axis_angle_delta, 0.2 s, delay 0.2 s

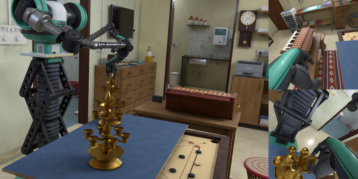R 368 96 330, 2 0 -100, -96 28 -2, 13, tips 15 28 124, 15 68 125, 6 44 74, -10 40 65, -21 39 59. L 279 462 461, 16 -33 -93, -91 -42 0, 28, tips 15 -17 124, 15 -76 126, 7 -43 74, -10 -40 66, -22 -39 60. Base. Camera 1073 -1378 581, -34 92 -20, 93 36 6

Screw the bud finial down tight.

right position: 0.0 0.1 0.0; rotation: 0.00 0.01 -1.00 11.5; gripper: 0.0; thumb: 0.1 1.7 -0.5; index: 0.3 -1.8 -0.5; middle: 0.0 0.0 -0.5; ring: 0.0 0.0 -0.5; little: 0.1 0.1 -0.4
left position: 0.0 0.0 0.0; gripper: 2.9; thumb: 0.0 0.0 0.0; index: 0.0 0.0 0.0; middle: 0.0 0.0 0.0; little: 0.0 0.0 -0.1
base: 0.0 0.0 0.0
